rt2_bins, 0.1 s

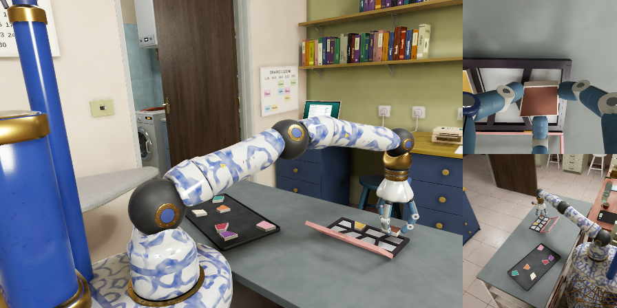R 650 -261 49, -1 0 -100, -55 -84 0, 38, tips 0 -27 147, 25 15 147, -22 13 146. Base. Camera -246 -517 506, 69 68 -25, 69 -72 -6

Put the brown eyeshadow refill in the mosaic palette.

0 129 126 124 127 128 124 213 128 128 128 128 128 128 128 128 128 128 128 128
